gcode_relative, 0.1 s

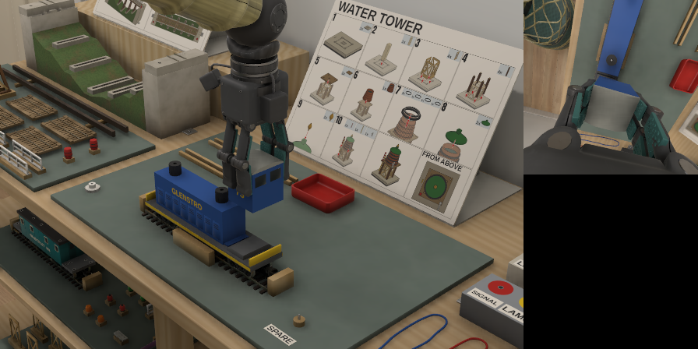R 744 31 167, 0 0 -100, 93 38 0, 57. Camera 393 -1005 734, 29 84 -46, 94 -33 -1

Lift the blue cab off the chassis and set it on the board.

G91 G1 X16.1 Y2.2 Z-10.6 A0.0 B0.0 C0.0 S47.1
